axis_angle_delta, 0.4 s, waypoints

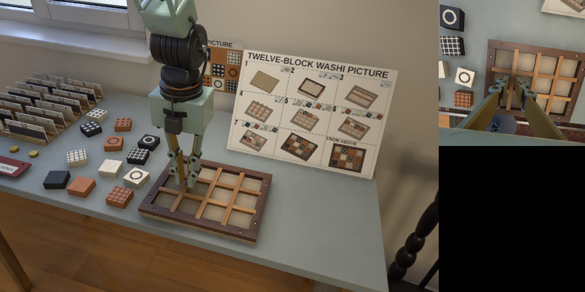R 756 -80 53, 0 0 -100, 0 -100 0, 19. Camera 193 -326 614, 77 22 -60, 30 -96 3

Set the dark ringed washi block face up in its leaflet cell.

position: 4.2 5.0 2.7; rotation: -0.20 0.98 0.01 0.1; gripper: 5.9
